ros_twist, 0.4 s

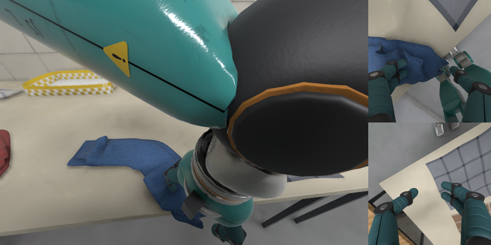R 367 -355 927, 0 -1 -100, 33 94 -1, 45, tips 0 -32 146, 12 30 147, -12 30 147. L 269 -22 793, 10 10 -99, -71 -69 -14, 83, tips 0 49 145, 12 -51 147, -12 -51 147. Base. Head 0 40. Camera 193 0 1050, 77 0 -64, 0 -100 0

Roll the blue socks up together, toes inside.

right_twist: {linear: {x: 0.000, y: 0.000, z: 0.000}, angular: {x: 0.00, y: 0.00, z: 0.00}}
right_gripper: {position: 0.045}
right_thumb: {thumb_x: 0.000, thumb_y: 0.000, thumb_z: 0.000}
right_index: {index_x: 0.000, index_y: 0.000, index_z: 0.000}
right_middle: {middle_x: 0.000, middle_y: 0.000, middle_z: 0.000}
left_twist: {linear: {x: 0.012, y: 0.013, z: -0.003}, angular: {x: 0.01, y: -0.03, z: 0.00}}
left_gripper: {position: 0.095}
left_thumb: {thumb_x: 0.000, thumb_y: 0.013, thumb_z: 0.000}
left_index: {index_x: 0.000, index_y: -0.013, index_z: -0.001}
left_middle: {middle_x: 0.000, middle_y: -0.013, middle_z: -0.001}
cmd_vel: {linear: {x: 0.000, y: 0.000}, angular: {z: 0.000}}
head: {pan: 0.00, tilt: 0.00}
